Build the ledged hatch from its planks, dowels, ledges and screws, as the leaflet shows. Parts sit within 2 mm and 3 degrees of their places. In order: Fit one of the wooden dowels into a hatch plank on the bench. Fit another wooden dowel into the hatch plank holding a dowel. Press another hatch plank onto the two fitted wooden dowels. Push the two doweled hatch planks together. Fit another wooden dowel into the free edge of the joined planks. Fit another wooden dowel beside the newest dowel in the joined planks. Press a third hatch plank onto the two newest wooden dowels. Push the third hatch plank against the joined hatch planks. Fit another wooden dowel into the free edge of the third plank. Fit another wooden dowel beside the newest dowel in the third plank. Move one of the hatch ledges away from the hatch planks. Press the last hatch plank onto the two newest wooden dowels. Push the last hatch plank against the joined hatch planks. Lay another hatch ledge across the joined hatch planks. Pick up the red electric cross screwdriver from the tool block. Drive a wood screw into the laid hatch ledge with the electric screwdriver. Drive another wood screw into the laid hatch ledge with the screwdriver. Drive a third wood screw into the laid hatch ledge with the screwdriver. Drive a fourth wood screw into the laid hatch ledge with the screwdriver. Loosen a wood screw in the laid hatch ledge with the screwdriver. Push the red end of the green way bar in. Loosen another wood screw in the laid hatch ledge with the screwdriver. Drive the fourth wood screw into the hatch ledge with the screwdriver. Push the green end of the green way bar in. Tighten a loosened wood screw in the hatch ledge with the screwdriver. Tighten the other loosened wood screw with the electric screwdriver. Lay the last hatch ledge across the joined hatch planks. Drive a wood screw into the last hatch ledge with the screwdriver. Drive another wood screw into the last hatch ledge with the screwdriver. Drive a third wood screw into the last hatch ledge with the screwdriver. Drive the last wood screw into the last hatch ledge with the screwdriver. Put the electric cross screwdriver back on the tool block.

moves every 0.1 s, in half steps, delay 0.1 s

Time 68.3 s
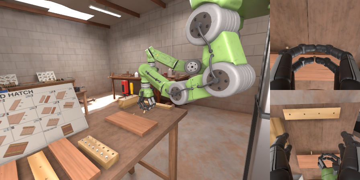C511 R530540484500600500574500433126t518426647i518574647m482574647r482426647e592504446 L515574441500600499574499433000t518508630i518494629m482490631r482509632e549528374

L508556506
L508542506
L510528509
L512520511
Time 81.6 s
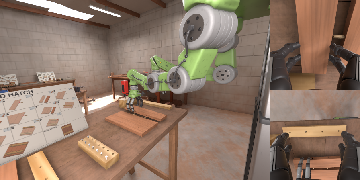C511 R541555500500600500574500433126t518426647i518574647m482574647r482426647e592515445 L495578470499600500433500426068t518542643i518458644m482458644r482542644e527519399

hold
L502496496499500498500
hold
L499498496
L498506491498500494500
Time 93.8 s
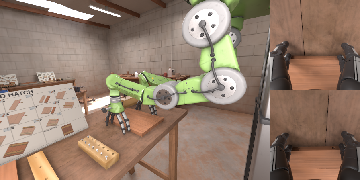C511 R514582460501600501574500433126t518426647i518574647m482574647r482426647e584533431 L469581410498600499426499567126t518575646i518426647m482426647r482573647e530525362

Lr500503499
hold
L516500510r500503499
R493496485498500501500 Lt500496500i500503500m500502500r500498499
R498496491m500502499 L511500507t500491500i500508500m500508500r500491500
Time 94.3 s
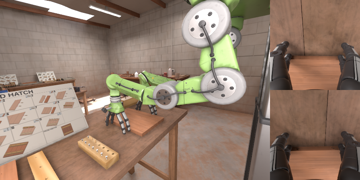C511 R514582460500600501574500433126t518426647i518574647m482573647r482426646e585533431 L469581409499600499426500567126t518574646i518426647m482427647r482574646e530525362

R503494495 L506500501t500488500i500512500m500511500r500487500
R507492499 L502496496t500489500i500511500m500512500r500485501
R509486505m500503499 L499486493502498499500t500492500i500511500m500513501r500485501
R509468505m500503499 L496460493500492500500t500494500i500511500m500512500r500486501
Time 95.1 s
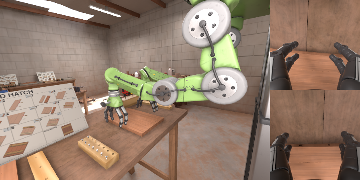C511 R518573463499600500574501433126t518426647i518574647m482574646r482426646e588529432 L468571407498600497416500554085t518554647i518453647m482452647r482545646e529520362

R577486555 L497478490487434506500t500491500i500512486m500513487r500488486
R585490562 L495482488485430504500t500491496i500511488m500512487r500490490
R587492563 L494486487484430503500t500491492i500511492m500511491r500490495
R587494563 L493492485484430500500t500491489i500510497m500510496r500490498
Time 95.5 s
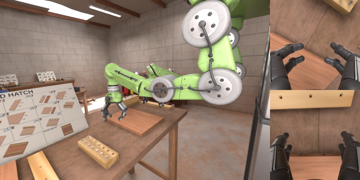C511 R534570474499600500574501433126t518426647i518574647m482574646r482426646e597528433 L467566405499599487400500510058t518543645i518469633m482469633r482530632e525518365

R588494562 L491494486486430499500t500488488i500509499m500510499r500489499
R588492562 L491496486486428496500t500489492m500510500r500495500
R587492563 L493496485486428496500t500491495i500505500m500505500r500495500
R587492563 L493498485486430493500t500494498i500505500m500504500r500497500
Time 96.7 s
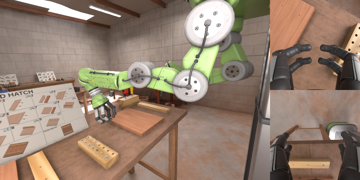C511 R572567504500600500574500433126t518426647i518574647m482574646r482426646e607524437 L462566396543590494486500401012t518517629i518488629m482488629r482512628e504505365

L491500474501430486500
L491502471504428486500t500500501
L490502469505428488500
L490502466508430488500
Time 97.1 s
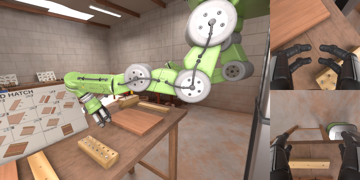C511 R572567503500600500574500433126t518426647i518574647m482574646r482426646e607524437 L460566391549585519537499407017t518517630i518484630m482484630r482517630e504510357

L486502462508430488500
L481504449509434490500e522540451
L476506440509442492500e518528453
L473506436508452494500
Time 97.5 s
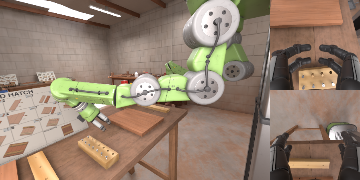C511 R572567503500600500574500433126t518426647i518574647m482574646r482426646e607524437 L456567383540580546576500434017t518517630i518484631m482484630r482517630e508518346

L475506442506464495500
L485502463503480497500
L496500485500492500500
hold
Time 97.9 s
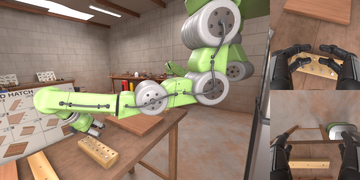C511 R572567503500600500574500433126t518426647i518574647m482574646r482426646e607524437 L451568374531577556588499452017t518517630i518484630m482484630r482517630e509521342

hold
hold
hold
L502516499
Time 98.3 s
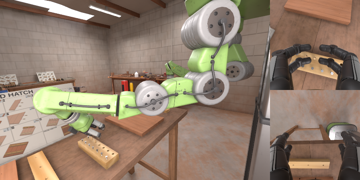C511 R572567503500600500574500433126t518426647i518574647m482574646r482426646e607524437 L451568374531577556588499453017t518517630i518484630m482484630r482517630e509521342

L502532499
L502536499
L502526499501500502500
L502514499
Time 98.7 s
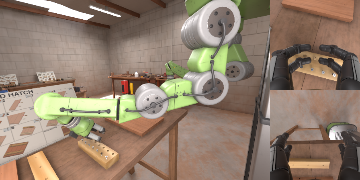C511 R572567503500600500574500433126t518426647i518574647m482574646r482426646e607524437 L451574374531577556588499452017t518517630i518484630m482484630r482517630e509525342

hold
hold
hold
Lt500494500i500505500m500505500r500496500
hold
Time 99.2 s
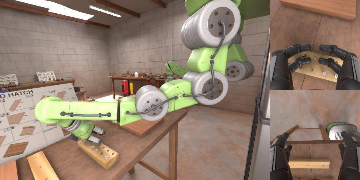C511 R572567503500600500574500433126t518426647i518574647m482574646r482426646e607524437 L451575374530577556588500453017t518516630i518484631m482484630r482517630e509525342

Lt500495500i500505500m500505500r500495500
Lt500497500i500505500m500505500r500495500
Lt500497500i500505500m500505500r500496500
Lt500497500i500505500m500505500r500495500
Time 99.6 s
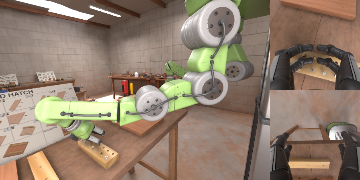C511 R572567503500600500574500433126t518426647i518574647m482574646r482426646e607524437 L451575374530577556588500453004t518510630i518490631m482490630r482511630e509525342

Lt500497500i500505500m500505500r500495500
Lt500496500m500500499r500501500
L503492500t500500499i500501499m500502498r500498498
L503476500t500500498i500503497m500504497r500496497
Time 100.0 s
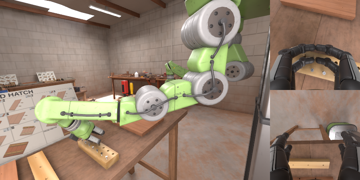C511 R572567503500600500574500433126t518426647i518574647m482574646r482426646e607524437 L451575374530577556588500453000t518507631i518494631m482492632r482510632e509525342

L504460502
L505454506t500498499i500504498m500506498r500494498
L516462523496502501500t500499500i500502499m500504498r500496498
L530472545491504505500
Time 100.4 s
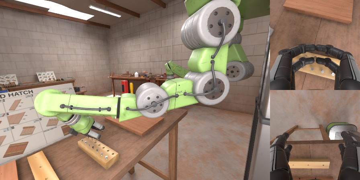C511 R572567503500600500574500433126t518426647i518574647m482574646r482426646e607524437 L452567375530577556588500453000t518508630i518495630m482492631r482510631e511522343

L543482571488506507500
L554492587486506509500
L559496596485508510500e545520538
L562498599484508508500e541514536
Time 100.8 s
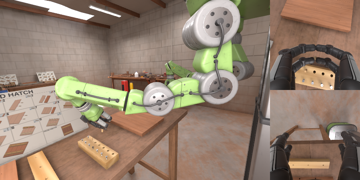C511 R572567503500600500574500433126t518426647i518574647m482574646r482426646e607524437 L461565390528584547586500449000t518508630i518495630m482492631r482510631e520525350

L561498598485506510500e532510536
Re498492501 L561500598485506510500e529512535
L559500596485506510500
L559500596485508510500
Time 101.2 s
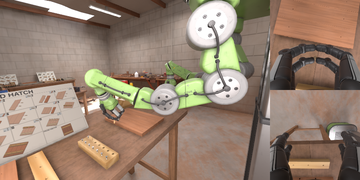C511 R572567503500600500574500433126t518426647i518574647m482574646r482426646e607523437 L472565410523591535584500445000t518508630i518495630m482492631r482510631e526527357

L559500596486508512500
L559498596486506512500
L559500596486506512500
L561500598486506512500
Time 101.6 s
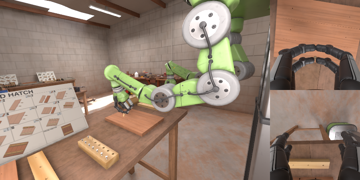C511 R572567503500600500574500433126t518426647i518574647m482574646r482426646e607523437 L482565427518595525581499441000t518508630i518495630m482492631r482510631e528528364

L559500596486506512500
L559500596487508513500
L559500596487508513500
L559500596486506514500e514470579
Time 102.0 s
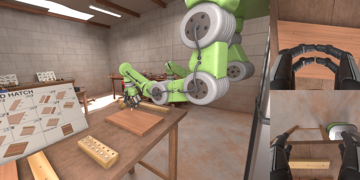C511 R572567503500600500574500433126t518426647i518574647m482574646r482426646e607523437 L496566450510599512577500437000t518508630i518495630m482492631r482510631e529525382

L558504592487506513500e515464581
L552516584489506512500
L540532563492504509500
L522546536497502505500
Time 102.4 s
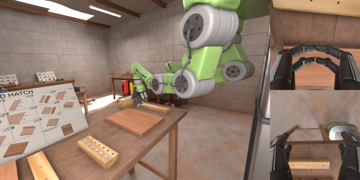C511 R572567503500600500574500433126t518426647i518574647m482574646r482426646e607523437 L507569469502600501575499434000t518508630i518495630m482492631r482510631e533519398

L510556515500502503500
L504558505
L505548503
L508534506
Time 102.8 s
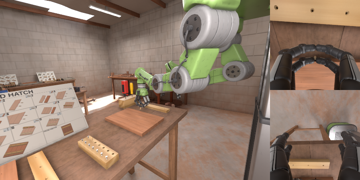C511 R572567503500600500574500433126t518426647i518574647m482574646r482426646e607523437 L509580473500600499574499433000t518508630i518495630m482492631r482510631e534522400

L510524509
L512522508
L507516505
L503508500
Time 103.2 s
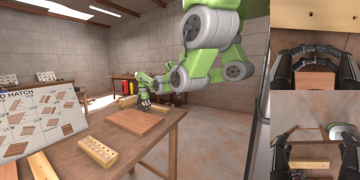C511 R572567503500600500574500433126t518426647i518574647m482574646r482426646e607523437 L512585475500600499574500433000t518508630i518495630m482492631r482510631e534523402

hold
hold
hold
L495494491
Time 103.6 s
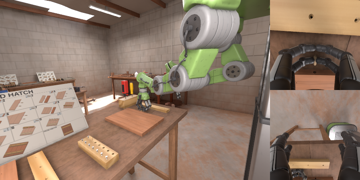C511 R572567503500600500574500433126t518426647i518574647m482574646r482426646e607523437 L512586476500600500574500433000t518508630i518495630m482492631r482510631e534523402

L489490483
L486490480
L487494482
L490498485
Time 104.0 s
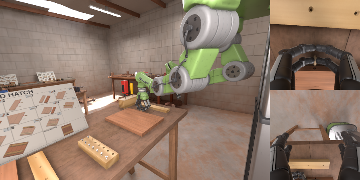C511 R572567503500600500574500433126t518426647i518574647m482574646r482426646e607523437 L510584473500600500574500433000t518508630i518495630m482492631r482510631e534524399

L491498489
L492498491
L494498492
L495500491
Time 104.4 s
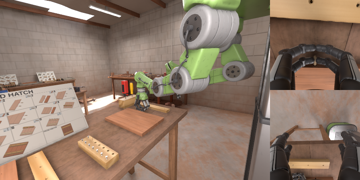C511 R572567503500600500574500433126t518426647i518574647m482574646r482426646e607523437 L508584471500600500574500433000t518508630i518495630m482492631r482510631e533525398

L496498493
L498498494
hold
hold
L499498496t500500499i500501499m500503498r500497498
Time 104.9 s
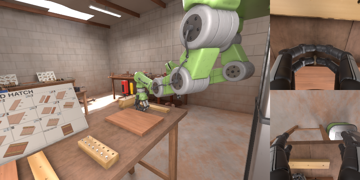C511 R572567503500600500574500433126t518426647i518574647m482574646r482426646e607523437 L507584471500600500574500433000t518508630i518495630m482491631r482510631e533525398

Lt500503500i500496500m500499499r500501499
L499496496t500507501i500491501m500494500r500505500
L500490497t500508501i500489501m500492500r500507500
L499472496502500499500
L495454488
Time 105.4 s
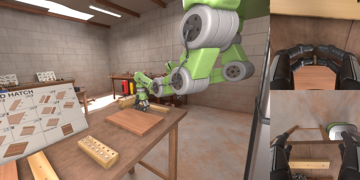C511 R572567503500600500574500433126t518426647i518574647m482574646r482426646e607523437 L507584470500600500574500433010t518514631i518487630m482487631r482514630e533525397

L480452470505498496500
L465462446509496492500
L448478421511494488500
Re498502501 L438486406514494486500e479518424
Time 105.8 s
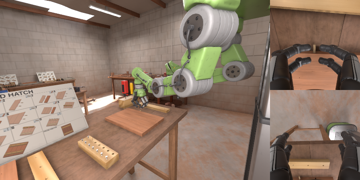C511 R572567504500600500574500433126t518426647i518574647m482574646r482426646e607523437 L502575463503600505575501434018t518517631i518483631m482483631r482517630e531526388

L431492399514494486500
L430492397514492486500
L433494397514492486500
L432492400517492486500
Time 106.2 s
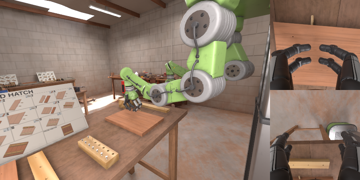C511 R572567503500600500574500433126t518426647i518574647m482574646r482426646e607524437 L489573443513598516579500438018t518517631i518483631m482483631r482517630e527530373

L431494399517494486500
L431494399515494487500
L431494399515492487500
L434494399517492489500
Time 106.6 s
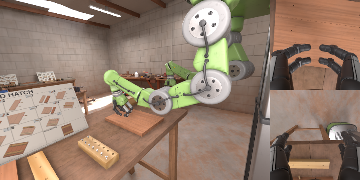C511 R572567503500600500574500433126t518426647i518574647m482574646r482426646e607524437 L476571423520593529582500442018t518517631i518483631m482483631r482517630e524532361

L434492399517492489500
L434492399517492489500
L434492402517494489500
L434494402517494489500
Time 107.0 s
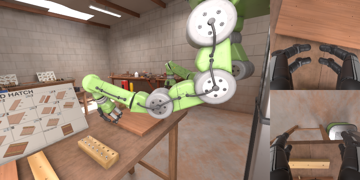C511 R572567503500600500574500433126t518426647i518574647m482574646r482426646e607524437 L464570405525588541585500447018t518517631i518483631m482483631r482517630e519530355

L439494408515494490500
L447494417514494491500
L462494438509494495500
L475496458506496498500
